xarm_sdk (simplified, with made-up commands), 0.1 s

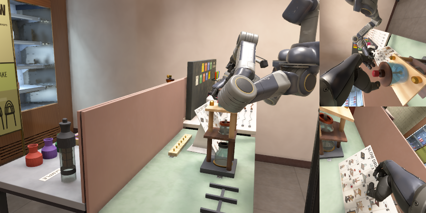R 418 -296 281, 0 0 -100, 76 65 0, 11, tips 18 29 107, 18 65 108, 6 43 74, -10 40 66, -22 39 59. L 336 44 438, 53 -19 -83, 22 97 -8, 48, tips 15 -16 124, 24 -79 125, 6 -79 125, -10 -41 61, -22 -39 55. Base. Camera 223 1238 559, 35 -91 -21, -93 -36 1
right.set_servo_cartesian([417.7, -295.8, 280.5, 180.0, 0.2, 130.4])
right.set_gripper_position(96)
right.move_thumb(17.7, 28.6, 106.6)
right.move_index(17.6, 65.5, 107.6)
right.move_middle(6.5, 43.4, 73.7)
right.move_ring(-10.0, 39.9, 66.0)
right.move_little(-21.7, 39.2, 59.5)
left.set_servo_cartesian([336.0, 44.0, 438.2, -174.2, 33.9, 170.3])
left.set_gripper_position(428)
left.move_thumb(15.0, -15.6, 124.2)
left.move_index(23.7, -79.1, 125.0)
left.move_middle(6.0, -78.8, 125.0)
left.move_ring(-9.9, -41.3, 60.7)
left.move_little(-21.8, -39.5, 55.0)
base.move(0.0, 0.0, 0.0)

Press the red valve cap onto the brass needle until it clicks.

right.set_servo_cartesian([417.8, -295.8, 280.5, 180.0, 0.2, 130.4])
right.set_gripper_position(100)
right.move_thumb(17.7, 28.7, 106.6)
right.move_index(17.8, 64.9, 107.9)
right.move_middle(6.5, 43.5, 73.8)
right.move_ring(-10.1, 39.8, 66.1)
right.move_little(-21.5, 39.3, 59.5)
left.set_servo_cartesian([336.1, 44.0, 438.3, -174.2, 33.9, 170.3])
left.set_gripper_position(448)
left.move_thumb(14.9, -13.7, 124.2)
left.move_index(23.7, -79.2, 125.0)
left.move_middle(6.0, -79.4, 124.9)
left.move_ring(-9.9, -40.3, 65.7)
left.move_little(-20.8, -39.5, 59.0)
base.move(0.1, 0.0, 0.0)
